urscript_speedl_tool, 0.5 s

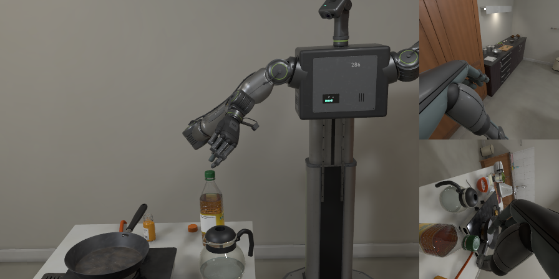R -13 489 1472, -64 77 -7, 11 0 -99, 30, tips 18 22 148, 18 89 149, 8 51 88, -12 48 79, -25 46 71. L 930 121 1494, -27 84 -47, -73 15 67, 114, tips 18 13 147, 25 -124 148, 5 -124 149, -15 -125 145, -33 -123 122. Camera 1656, -1 27 96, 100 6 0

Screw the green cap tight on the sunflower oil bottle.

speedl(in_tool([0.000, 0.000, 0.000, 0.00, 0.00, 0.00]), a=5) # right
rq_move(35) # right
set_thumb([0.000, -0.070, 0.000]) # right
set_index([0.020, 0.068, 0.000]) # right
set_middle([-0.004, 0.119, 0.125]) # right
set_ring([0.000, 0.000, 0.000]) # right
set_little([0.000, 0.000, 0.000]) # right
speedl(in_tool([0.000, 0.000, 0.000, 0.00, 0.00, 0.00]), a=5) # left
rq_move(0) # left
set_thumb([0.000, 0.000, 0.000]) # left
set_index([0.000, 0.000, 0.000]) # left
set_middle([0.000, 0.000, 0.000]) # left
set_ring([0.000, 0.000, 0.000]) # left
set_little([0.000, 0.000, 0.000]) # left
